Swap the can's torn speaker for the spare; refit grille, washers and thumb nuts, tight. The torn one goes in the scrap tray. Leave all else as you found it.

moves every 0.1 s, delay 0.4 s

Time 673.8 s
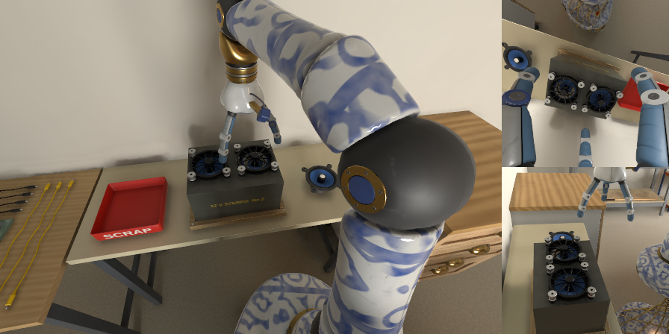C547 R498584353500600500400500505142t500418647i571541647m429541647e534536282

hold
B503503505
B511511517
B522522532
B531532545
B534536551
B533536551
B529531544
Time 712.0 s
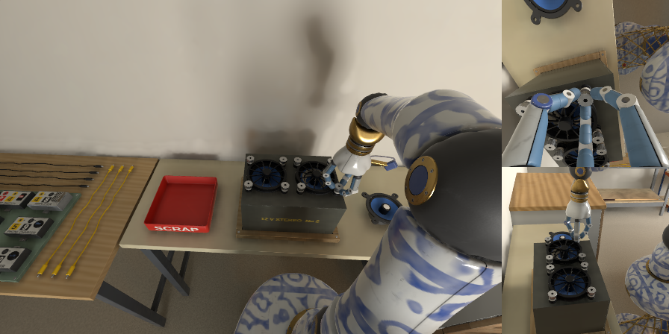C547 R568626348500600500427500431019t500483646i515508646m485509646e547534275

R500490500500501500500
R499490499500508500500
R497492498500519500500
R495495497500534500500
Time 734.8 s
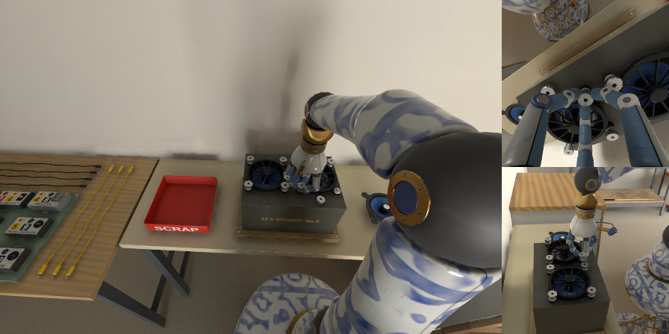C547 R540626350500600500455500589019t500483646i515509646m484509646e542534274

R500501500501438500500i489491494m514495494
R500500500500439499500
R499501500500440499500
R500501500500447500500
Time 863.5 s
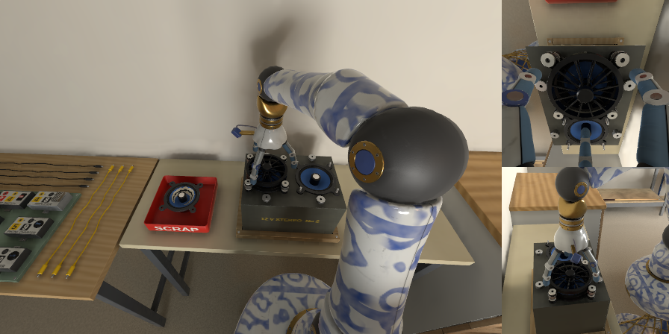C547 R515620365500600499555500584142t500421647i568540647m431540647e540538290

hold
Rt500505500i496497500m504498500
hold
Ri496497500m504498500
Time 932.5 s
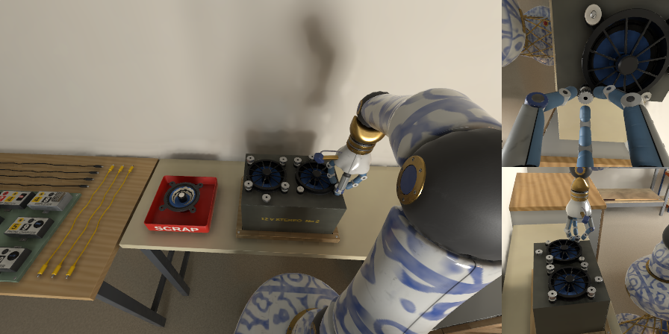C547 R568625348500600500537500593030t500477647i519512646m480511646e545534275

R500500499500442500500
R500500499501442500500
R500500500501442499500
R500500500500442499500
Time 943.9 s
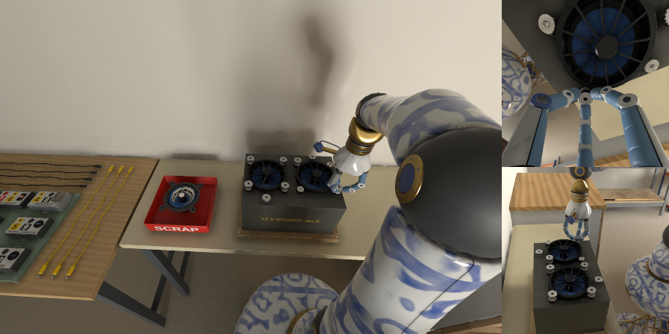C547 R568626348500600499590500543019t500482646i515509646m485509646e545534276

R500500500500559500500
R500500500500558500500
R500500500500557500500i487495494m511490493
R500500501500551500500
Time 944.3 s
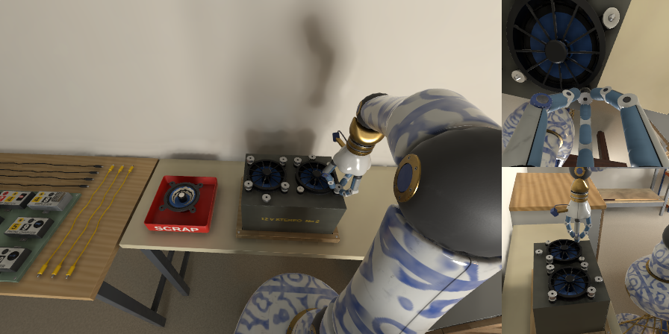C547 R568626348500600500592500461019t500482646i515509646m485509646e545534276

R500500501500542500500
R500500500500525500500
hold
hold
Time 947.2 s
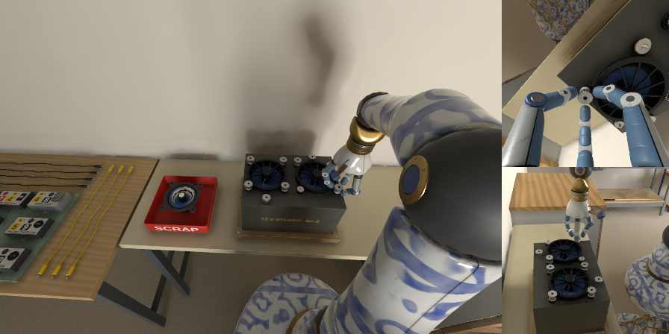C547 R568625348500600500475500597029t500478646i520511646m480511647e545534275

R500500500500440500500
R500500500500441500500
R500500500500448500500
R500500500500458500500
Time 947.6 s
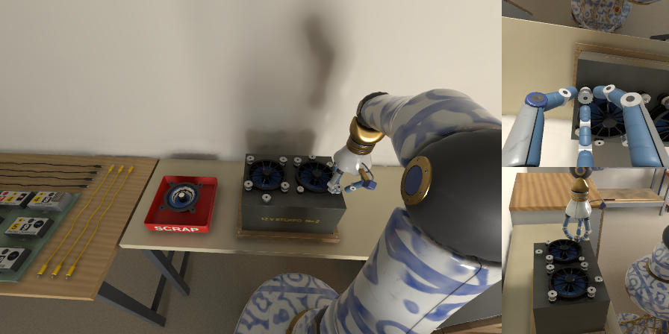C547 R568625348500600500406500533029t500478646i520511646m480511647e546534275

R500500500501475500500
hold
R500499499500498500500
hold
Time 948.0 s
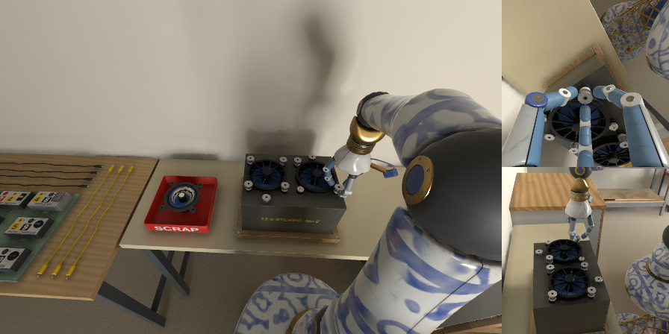C547 R568625348500600499411500455029t500478646i520511646m480511647e546534275

hold
R500501500500501500500t500502500i498499500m503499500
Rt500504500i496498500m505498500
R500502500500501500500
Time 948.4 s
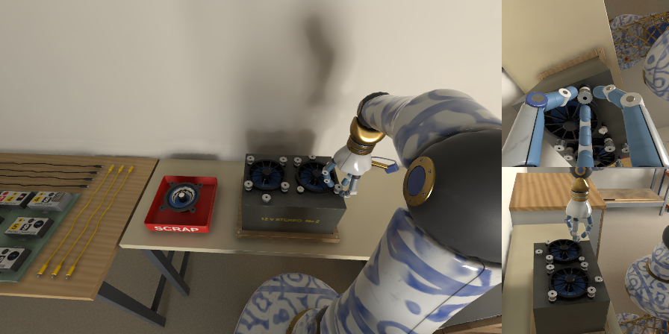C547 R568625348500600500418500442029t500478646i520511646m480511647e546534275

Rt500504501i496498500m505497500
R500501500500502500500t500499500i496498500m500499499
R500501500500503500500t500502499i497499499m504497498
R500501500500509500500t500506497i492496496m509495495
R500500500500519500500t500510496i489494494m513492494
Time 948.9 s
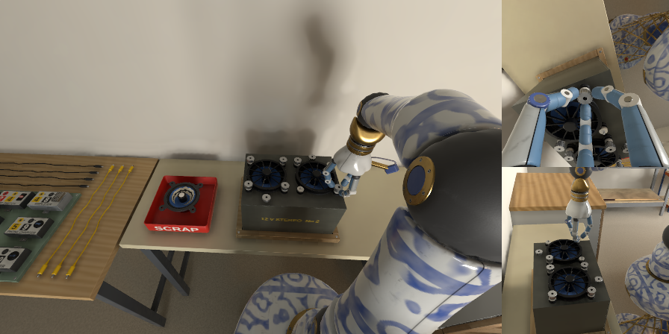C547 R568625348500600500418500443023t500480646i517510646m483510647e546534275

R500500500500535500500t500507497i491495495m510494495
R501500500500548500500
R501500500500555500500t500507497i490496495m509493495
R500500500500556500500t500508496i489496494m510491494
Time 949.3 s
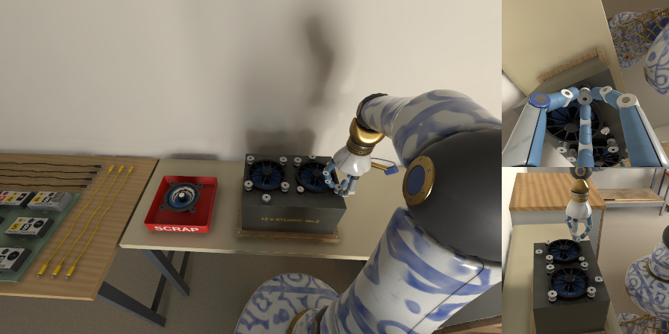C547 R568626348500600500414500448021t500481646i516509647m484510647e546534275

R500500500500556500500t500509496i487495494m511490494
R501500500500557501500i487494493m512490493
R501500500500557501500
R500500500499556500500
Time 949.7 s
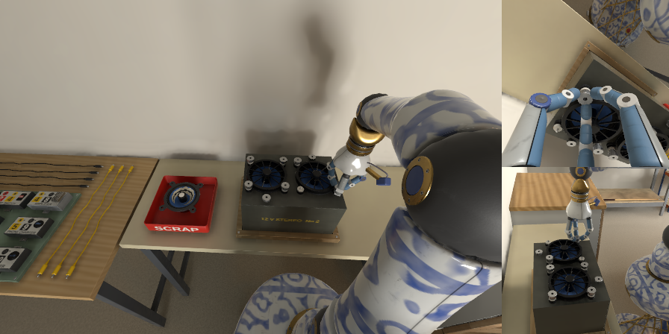C547 R568626348500600500400500509020t500482646i516508646m485510646e546534275

R500500500499556500500
R500500500500557500500
R500500500500557500500
R500500500500556501500
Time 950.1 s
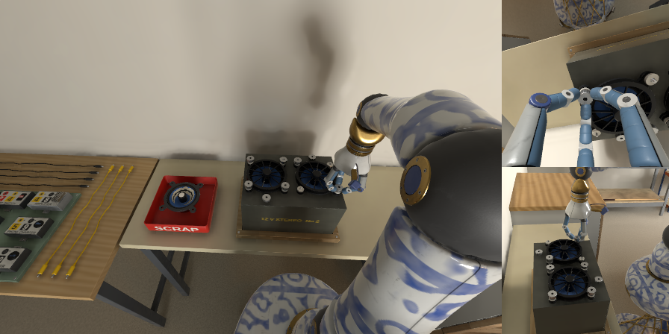C547 R568626348500600500439500579019t500482646i516508646m485510646e546534275

R500500500500556501500
R500500499500557500500i487495494
R500500500500556500500
R500500500500555500500
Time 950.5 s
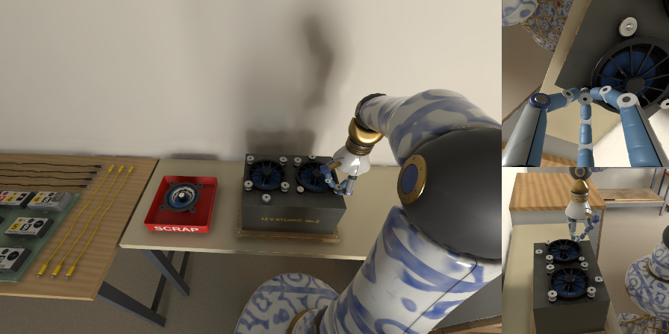C547 R568626348501600500517500599019t500482646i516508646m485510646e545534276

R500500500500550500500i486495494m511490494
R500500500500542500500
R500500500500525500500
Rt500506497i490498496m507492496
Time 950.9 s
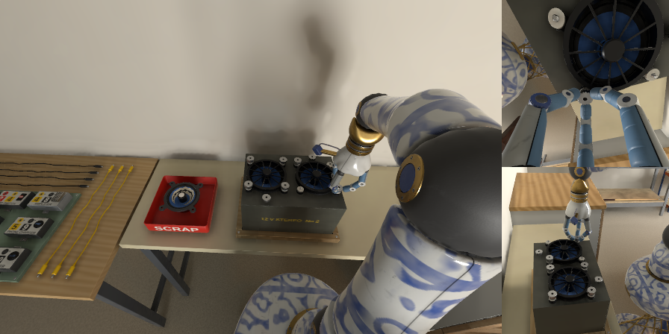C547 R568626348500600500583500555019t500482646i516508646m485510646e545534276

R500500500501502500500t500507497m507491495
Rt500508497i488497495m509490495
R499500500500500500500t500509496i487496494m510490494
R499500500499503500500t500510495i486496493m511489493
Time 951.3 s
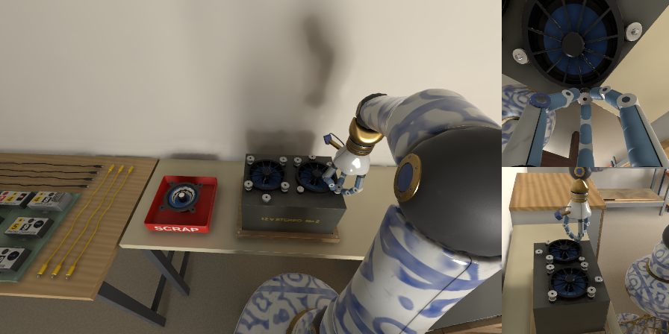C547 R568626348500600499600500500019t500482646i515508646m485510646e545534276

R500500500500519500500
R500500500500537500500t500509496
R500500500500551500500t500508497i489497495m509490495
R500500500500557500500t500506498i490498496m507491496
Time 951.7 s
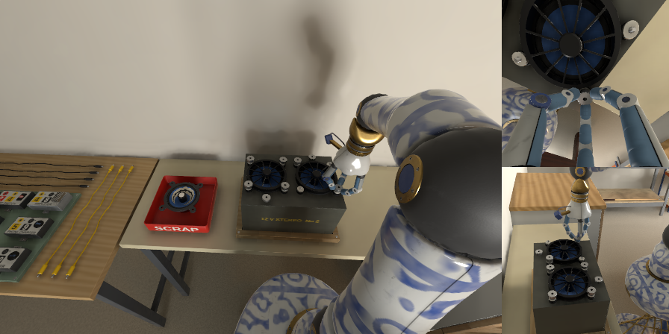C547 R568626348500600500600500498019t500482646i515508646m485509646e545534276

R499500500500556500500
R500500500500551500500m506491496
R500500500500539500500t500508497i487500495m507489495
R499500500500527500500t500509496i486501494m508486494
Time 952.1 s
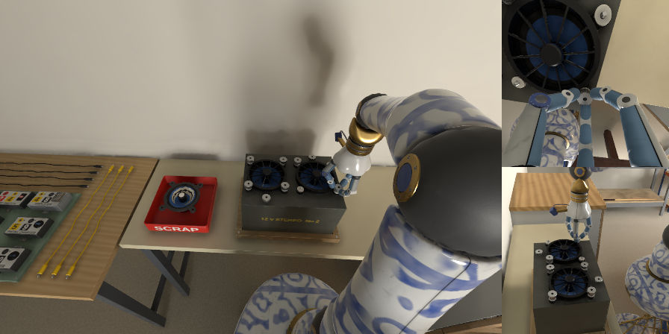C547 R568626348500600500589500454019t500482646i515508646m485509646e544534276

R499500500500515500500t500510496i484502494m508484493
Rm508483493
Ri482502493m510487493
Rt500508496
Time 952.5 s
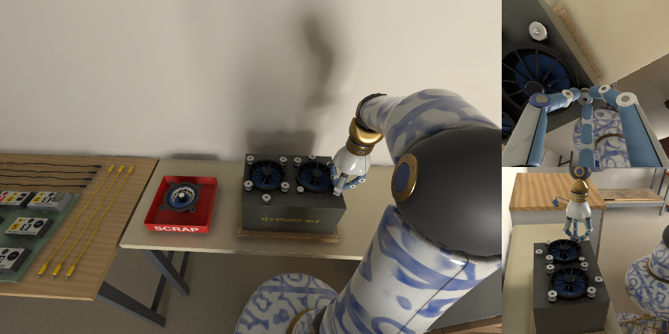C547 R568626348500600500542500409020t500482646i516505646m486512647e544534276

Rt500506497i488498495m509491495
Rt500502499i495500499m503497499
Rt500500499i502498500m499500500
Rt500499500i502499500m499501500
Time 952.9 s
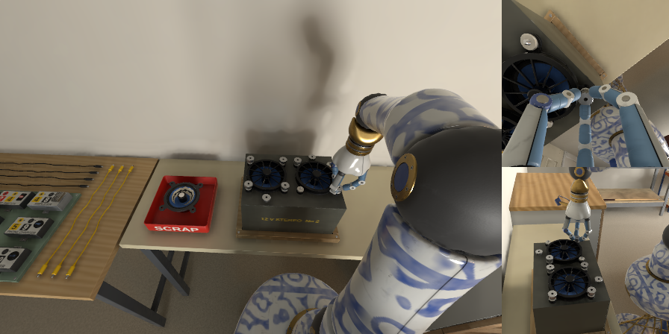C547 R568626348500600500524500403019t500483646i517505646m484508647e544534276

R500499500t500499500i502500500m498501500
R500495500t500498500i502500500m497501500
R500490500500499500500t500496500i504501500m496502500
R499488500500495500500i503502500m496502500
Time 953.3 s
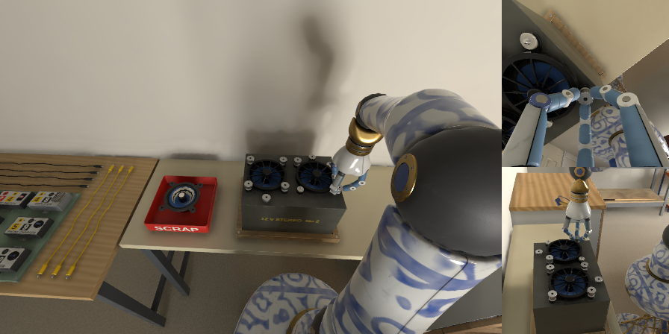C547 R568626348500600500525500403021t500482646i517507646m484509647e544534276

R496490500500489500500i501504500
R489494499500476500500t500498500m499501500
R482498498500463500500i500503500
R475500497500453500500i500502500
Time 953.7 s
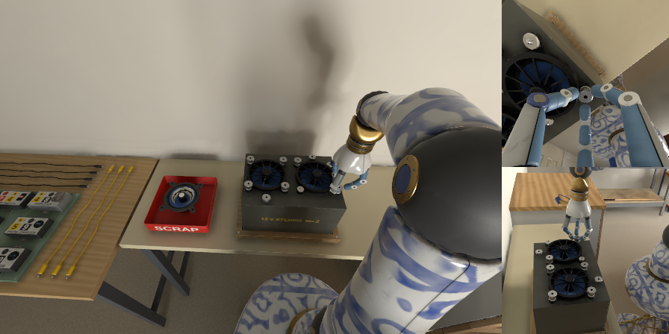C547 R567624348500600500525500403026t500479646i520507646m481510647e544534275

R468500496500449500500
R462499496500447500500
R457500496500446501500
R455500496500447501500
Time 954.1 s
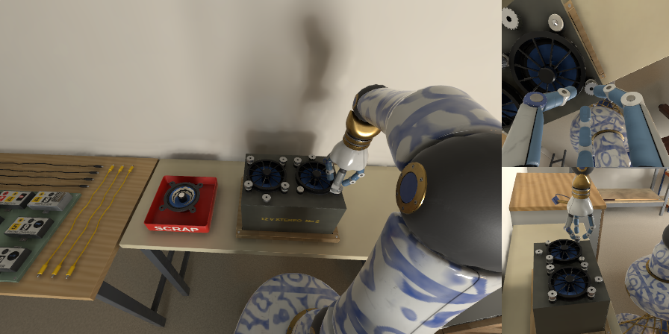C547 R563621348500600500555500417032t500476646i521511647m479512647e543534273

R455500495500447500500
R455500494500446500500
R456500495500447501500
R459499496499447501500
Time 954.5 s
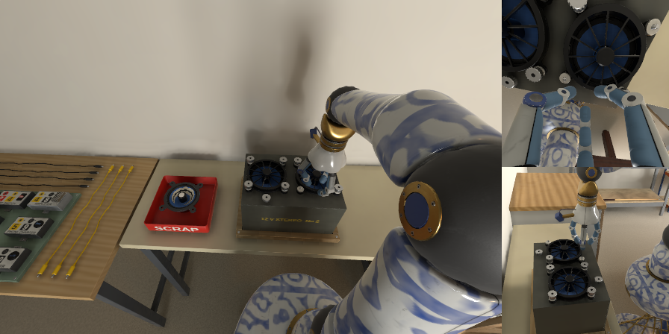C547 R548621346501600500598499478033t500476646i521512647m479512647e542533269

R464499496499447500500
R470500497500450500500
R477501497500455501500
R486502499500467501500
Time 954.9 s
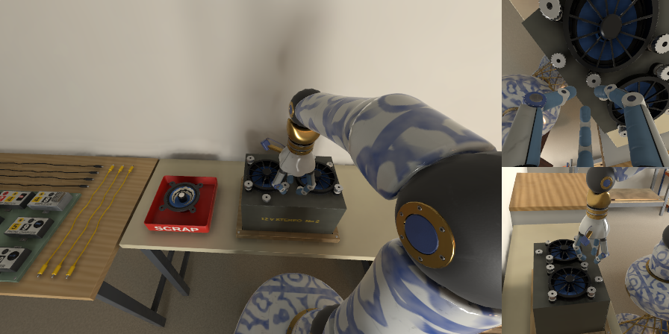C547 R529621344501600500584499554033t500476646i521512647m479512647e540533267

R492503500500480501500
R497506500
R499509499500498500500
hold
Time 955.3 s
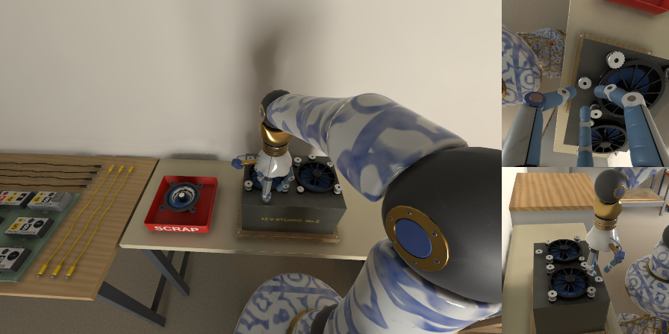C547 R516621343501600500527500596033t500476646i521512647m479512647e538533269

R500502500
hold
hold
hold
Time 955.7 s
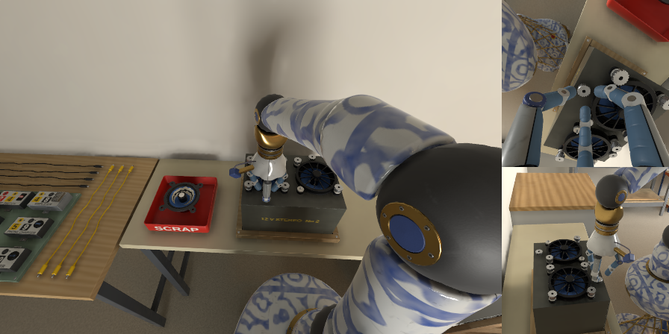C547 R513624343500600500509500600033t500476646i521512647m479512647e538533270

R501506500
R502511500
R502514499
R502513499
R501508499
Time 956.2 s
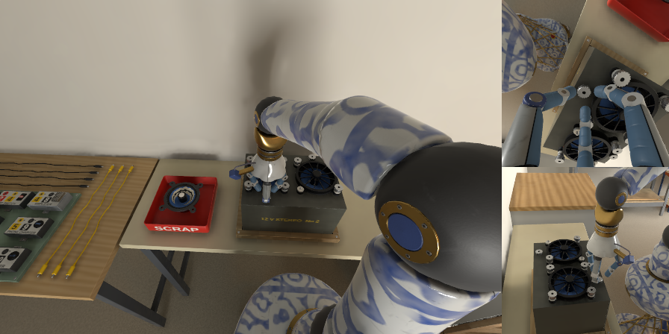C547 R513624343500600500509500600033t500476646i521512647m479512647e538533270

hold
hold
hold
Rt500504501i496498500m505497500
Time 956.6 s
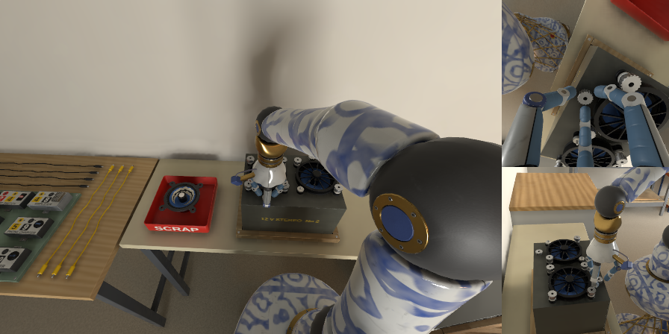C547 R514630342500600500509500600033t500476646i521512647m479512647e537533272

hold
R500500501500499500500t500504500i496498500m505497500
Rt500506500i495498500m505497500
Rt500506500i496498500m505497500
R500499499t500501499i499499499m502499499
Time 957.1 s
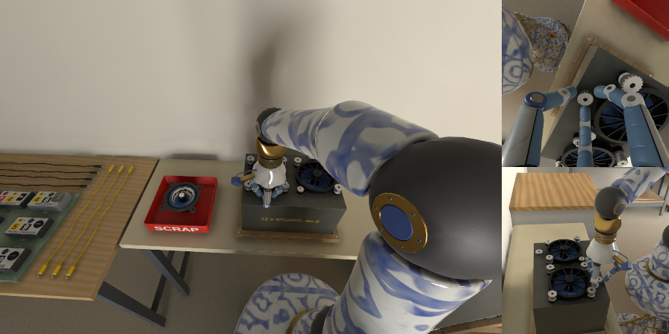C547 R514630342500600500509500600029t500477647i520511647m481511647e537533272

Rt500504498i494496497m507496496
R500497500t500508495i489493493m512493492
R500493500t500511495i486492493m515492492
R500487500m514493493
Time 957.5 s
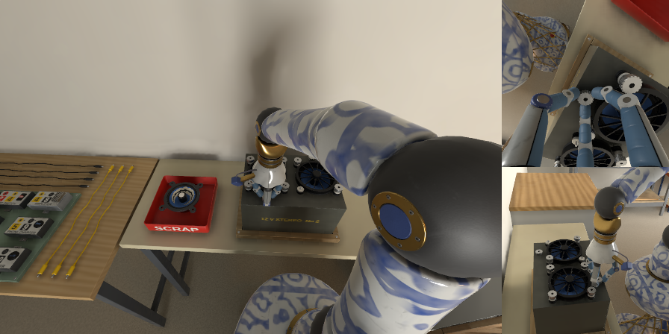C547 R514630343500600500508500600021t500482648i517510647m484509648e537534272

R500479500500499500500m513493493
R501473500500496500500
R503477501500486500500
R505485502500473500500
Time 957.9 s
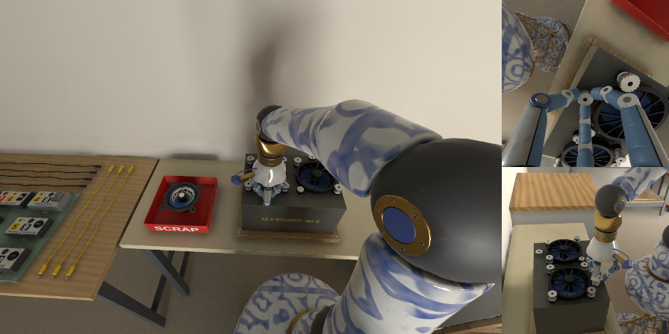C547 R514628342500600500508500600019t500482646i516509646m486508646e537533271

R508493503500460500500
R512498503500450500500
R516500504500444499500
R519500506500443499500
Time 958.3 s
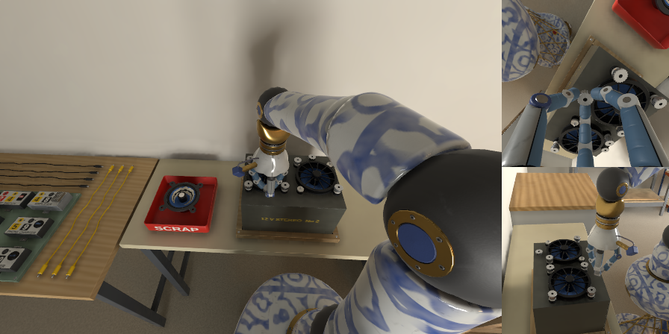C547 R515619343500600500494500600019t500482646i516509646m486508646e538533268

R523500507500444500500
R526500507500443500500
R526500507500443499500
R525500507501443499500
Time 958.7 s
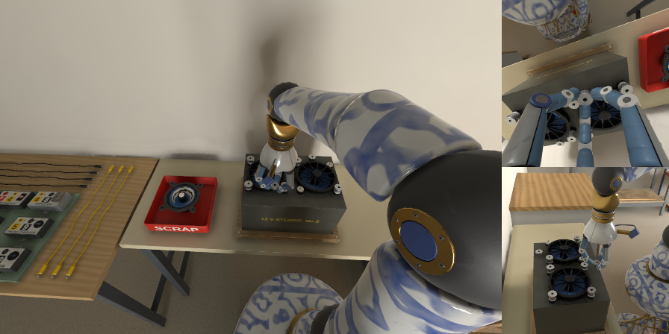C547 R520618344500600500429500570019t500482646i516509646m486508646e539533268

R522500507501443500500
R519499506500443500500
R515499504500445499500
R512500503501448499500
